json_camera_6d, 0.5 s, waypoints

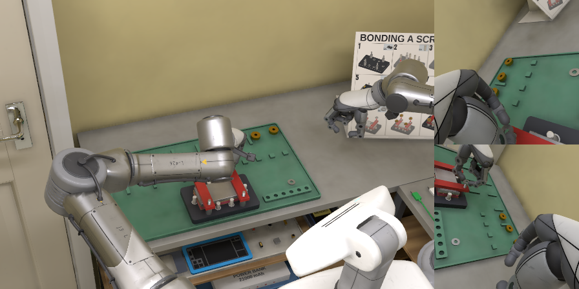R 323 -29 1571, -5 72 69, -90 -34 28, 11, tips 16 31 122, 18 70 124, 7 47 80, -11 43 71. L 40 55 1564, -4 70 71, -35 66 -67, 4, tips 17 -37 123, 19 -65 123, 7 -48 71, -11 -45 64. Base. Camera 2049, 5 -72 -69
{"right": {"position": [0.323, -0.029, 1.571], "rotation": [-0.436, 0.607, -0.665, -0.898, -0.337, 0.282], "gripper": 0.011, "thumb": [0.016, 0.031, 0.122], "index": [0.018, 0.070, 0.124], "middle": [0.007, 0.047, 0.080], "ring": [-0.011, 0.043, 0.071]}, "left": {"position": [0.040, 0.055, 1.564], "rotation": [0.938, 0.272, -0.216, -0.345, 0.658, -0.670], "gripper": 0.004, "thumb": [0.017, -0.037, 0.123], "index": [0.019, -0.065, 0.123], "middle": [0.007, -0.048, 0.071], "ring": [-0.011, -0.045, 0.064]}, "base": [0.000, 0.000, 0.000]}

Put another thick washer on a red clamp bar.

{"right": {"position": [0.323, -0.029, 1.571], "rotation": [-0.436, 0.607, -0.664, -0.898, -0.337, 0.282], "gripper": 0.011, "thumb": [0.016, 0.032, 0.122], "index": [0.018, 0.070, 0.124], "middle": [0.006, 0.047, 0.080], "ring": [-0.011, 0.043, 0.071]}, "left": {"position": [0.041, 0.059, 1.568], "rotation": [0.935, 0.281, -0.218, -0.353, 0.649, -0.674], "gripper": 0.000, "thumb": [0.017, -0.042, 0.121], "index": [0.019, -0.062, 0.122], "middle": [0.007, -0.048, 0.071], "ring": [-0.011, -0.046, 0.063]}, "base": [0.000, 0.000, 0.000]}
